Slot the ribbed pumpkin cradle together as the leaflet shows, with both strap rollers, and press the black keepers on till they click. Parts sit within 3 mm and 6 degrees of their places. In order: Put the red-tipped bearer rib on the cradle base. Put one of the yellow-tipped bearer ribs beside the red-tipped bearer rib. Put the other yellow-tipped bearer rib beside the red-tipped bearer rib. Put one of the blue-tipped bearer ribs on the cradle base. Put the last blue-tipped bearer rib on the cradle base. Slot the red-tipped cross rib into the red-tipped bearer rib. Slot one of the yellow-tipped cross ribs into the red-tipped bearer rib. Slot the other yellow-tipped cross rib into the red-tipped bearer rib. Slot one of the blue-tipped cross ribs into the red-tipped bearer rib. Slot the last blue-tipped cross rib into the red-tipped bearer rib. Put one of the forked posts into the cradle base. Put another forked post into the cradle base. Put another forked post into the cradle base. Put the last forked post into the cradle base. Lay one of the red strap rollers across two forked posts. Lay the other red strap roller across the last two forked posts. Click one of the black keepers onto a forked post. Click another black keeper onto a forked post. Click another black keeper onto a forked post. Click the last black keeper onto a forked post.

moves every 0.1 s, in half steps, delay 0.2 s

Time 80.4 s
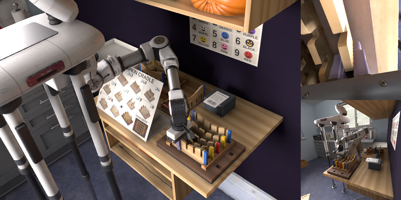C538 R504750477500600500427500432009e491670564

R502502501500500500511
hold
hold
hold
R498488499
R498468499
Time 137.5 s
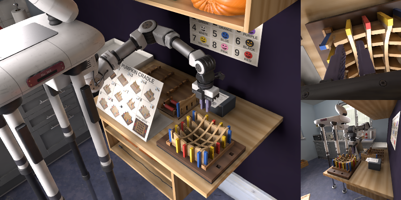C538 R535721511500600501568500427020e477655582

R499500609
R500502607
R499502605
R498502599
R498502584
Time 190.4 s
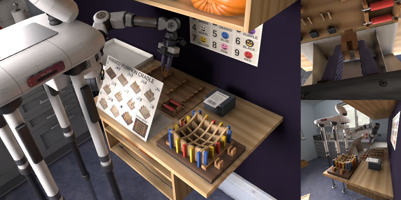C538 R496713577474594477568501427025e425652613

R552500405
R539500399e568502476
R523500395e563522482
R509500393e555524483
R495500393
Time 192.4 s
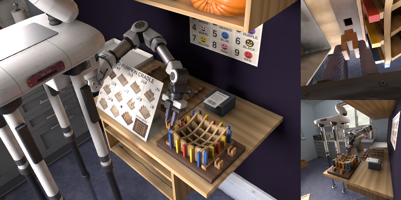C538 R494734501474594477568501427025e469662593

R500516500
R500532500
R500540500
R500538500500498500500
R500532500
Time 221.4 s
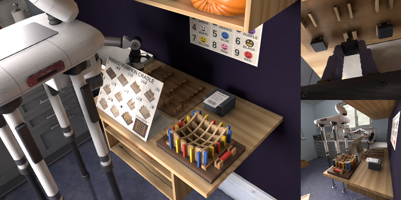C538 R447740607482597484568500427025e369669610

R550422467
R562450437
R567478419
R569494411
R568500409
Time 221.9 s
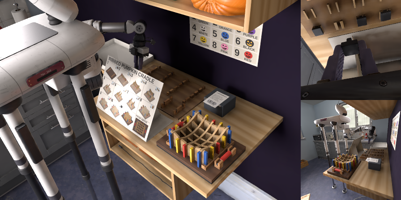C538 R459720599482597484568501427025e382658613

R568500409
R568502409
R568502409e600496505
R568500409
R570498410
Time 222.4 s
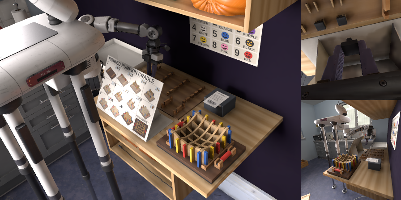C538 R477720575481597484568501427025e407655616

R570500410
R570500410
R568500409
R568500409
R567500410
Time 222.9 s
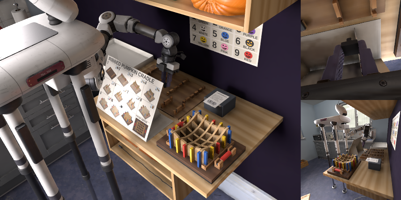C538 R496720551481597484568501427025e436653611

R567500410e598508451
R568500409
R568500409
R570500410
R570500410
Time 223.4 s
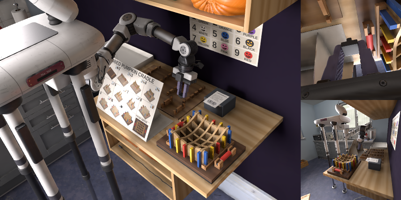C538 R514720527481597484568501427025e463654596

R567500410
R567500410
R570500410
R570500410
R570500410
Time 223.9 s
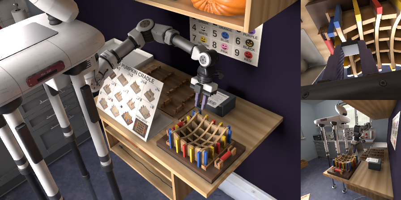C538 R531720505482597484568501427025e479656579

R569500411
R569500411
R566508412
R560518416
R542536434
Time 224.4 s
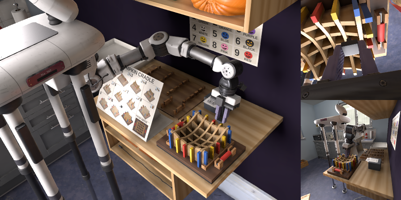C538 R551719479482597484568501427025e495663544

R517554462
R500556482
R496544494
R496524498
R498510499
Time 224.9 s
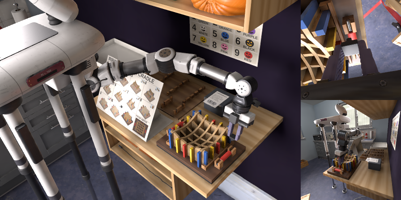C538 R558730466483597484568500427025e498670532

hold
hold
hold
R500518500
R499536502
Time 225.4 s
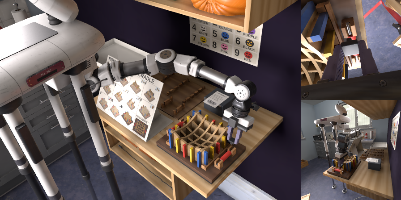C538 R557732466483597484568500427025e498671532

R499544502
R502538501
R500530500
R500524500
R500520500
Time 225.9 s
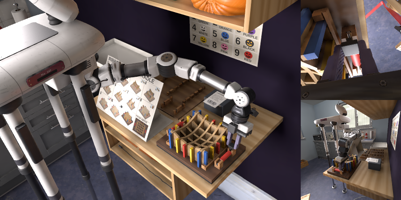C538 R557742466482597484568500427025e498676532

R500524500
hold
hold
R502514501
R502506501
R500498500
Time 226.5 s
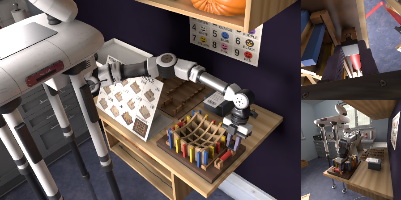C538 R557743466483597484568500427025e498676532

R500490500
R500488500
hold
hold
hold
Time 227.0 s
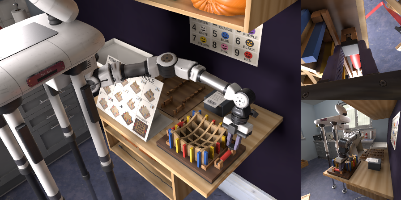C538 R557741466483597484568500427025e498675532

R500508500
R500514500
hold
hold
R500504500500500500510
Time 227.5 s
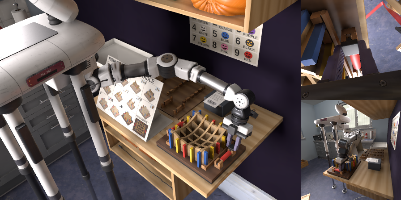C538 R557743466483597484568500427025e498676532

R500504500500500500507
hold
hold
R502496501
R504480504
R507458508
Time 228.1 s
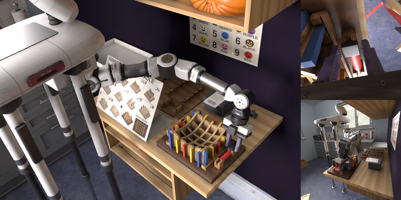C538 R557743466483597484568500427032e498676532

R512432512
R511414519500502500500
R498416539499508497500
R480430562498514495500
R463460580496518494500
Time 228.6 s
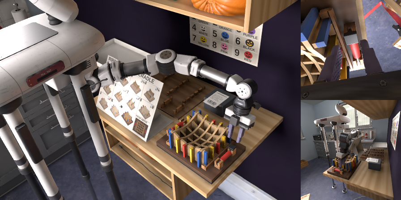C538 R560730468483597484568500427032e498670532

R447486588496522494500
R441500591498524495500
R441500591499524493500
R440500593497524492500
R440500593496524494500
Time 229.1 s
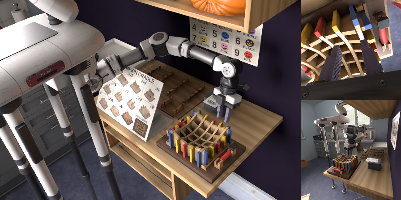C538 R547720491486598485553495415032e489660565

R440502593498524495500
R441502591499524493500
R441502591499524493500
R441500591498524495500
R443502592498524495500
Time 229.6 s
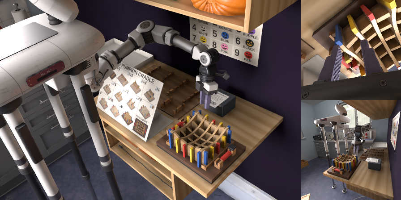C538 R531721516490599486532490406032e471657590

R443502592499524493500
R441502591501524494500
R441500591501524494500
R441500591501524494500
R441500591499524493500
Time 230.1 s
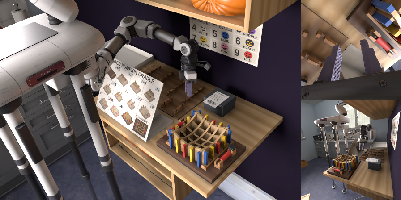C538 R516721540494599487510487401032e448658608

R441500591498524495500e399524541
R443500592501524494500e398526534
R441502591503524495500
R439500590501524494500
R436500589501524494500
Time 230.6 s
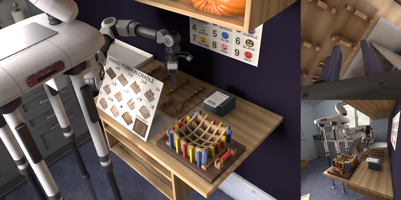C538 R500721564498599487487487402032e421664618

R431500584501524494500
R427500580503524495500
R424500576501524494500
R420500572501524494500
R415502567503524495500
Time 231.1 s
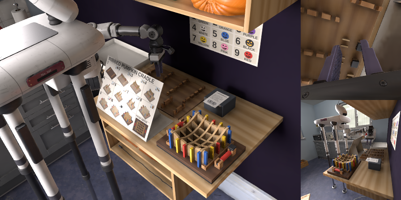C538 R481721587501599488465489407032e392670618

R412500561503524495500
R409500557503522495500
R407500557503522495500
R407500557503522495500
R408500555503524495500
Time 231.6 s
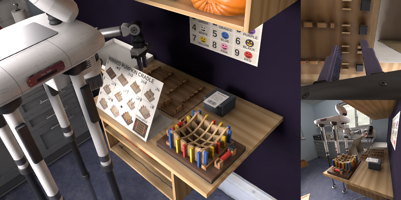C538 R458721603505599489445493417032e364677609

R409504553503524495500
R418522548503522495500e433520446
R430544541503518495500e444508450
R461572521
R490588502502504501500
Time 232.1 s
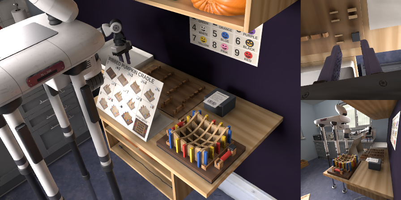C538 R435724617509599489429499430032e345683594

R508584493
R508570493
R505548494
R503530495
R501516498
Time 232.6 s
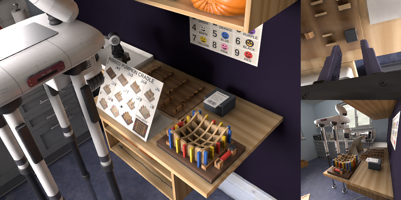C538 R433744617508599489426499433032e343692593

hold
R500500500
hold
R500502500500500500504
R501518498
R504534497500498500500
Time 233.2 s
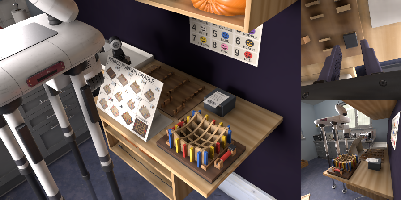C538 R433747617509599490426499432032e343693592

R504536497
R504528497
R501516498
hold
R500500500
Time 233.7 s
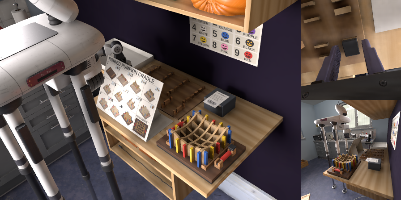C538 R434754616509599490427499432036e344696592

hold
R500500500500500500464
R500500500
hold
hold
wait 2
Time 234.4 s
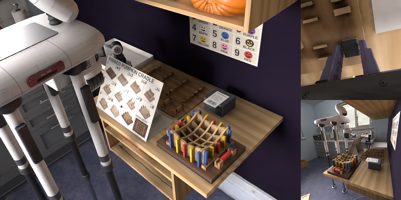C538 R434754616509599490427499432023e344696592

R500496500
R499478502
R496456504
R492430507
R491408509
R494394508e500454504
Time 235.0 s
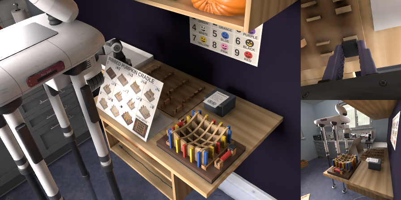C538 R433748617509599490427499432023e343691592

R504394502
R533414483
R563442460
R584470443
R591490438
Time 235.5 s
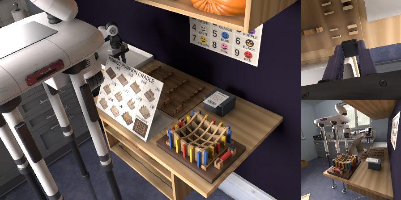C538 R436723616509599490427499432023e348679597

R594500437
R594502437
R593500434
R593500434
R592500436
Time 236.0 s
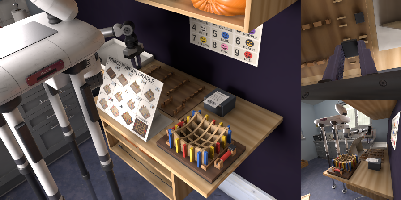C538 R461721599508599490427499432023e369673611

R592500436
R594500437499500497500
R594500437
R592500436
R592500436
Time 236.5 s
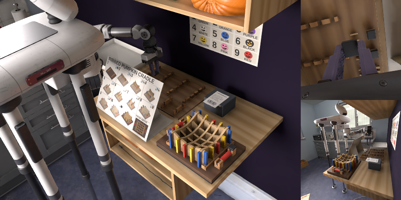C538 R485721583508599490427499432023e399669619

R591498434
R587500429
R579500421
R571500415
R560498407
